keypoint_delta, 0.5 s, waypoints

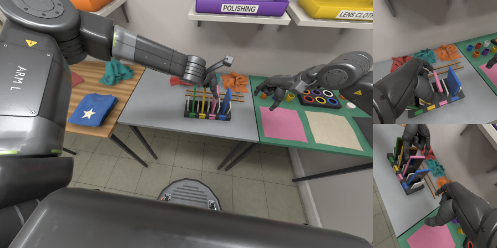R 314 384 353, 0 100 0, -43 0 90, 50, tips 15 2 125, 15 91 126, 7 44 74, -10 41 66, -21 39 60. L 131 395 425, 47 88 -5, -10 0 -100, 43, tips 15 -7 124, 15 -86 125, 6 -45 63, -10 -43 56, -22 -41 51. Base. Head 8 54. Camera 555, -1 85 53, 100 1 0

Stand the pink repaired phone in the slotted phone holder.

R500500500502500496498500504t500500500i500500500m500500500r500500500l500500500 L518498498467516518465516489t502473496i502528496m500500500r500500500l501501501 B500500500 E500500
